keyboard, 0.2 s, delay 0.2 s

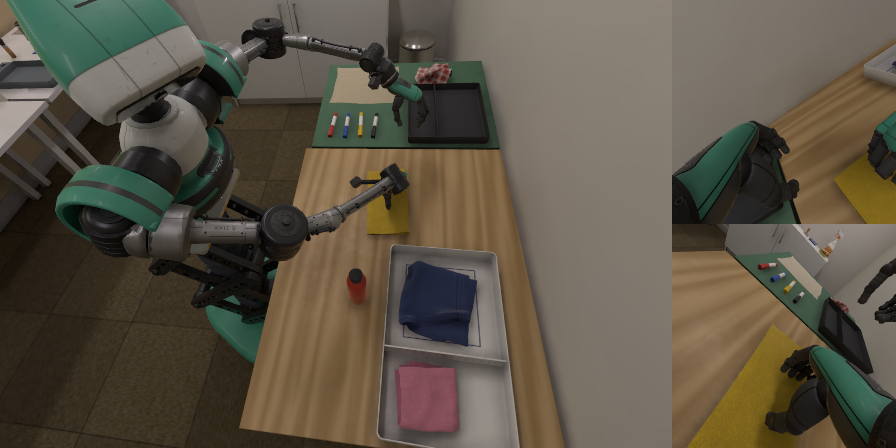R 79 841 675, 3 100 -1, 6 1 100, 61, tips 15 9 125, 21 85 126, 4 84 125, -12 86 122, -27 88 109. L 156 700 850, 5 99 -15, -98 7 19, 39, tips 15 -20 124, 21 -74 125, 4 -74 126, -13 -75 122, -27 -76 110. Base. Camera 876, -8 82 57, 99 10 0

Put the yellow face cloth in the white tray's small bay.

-
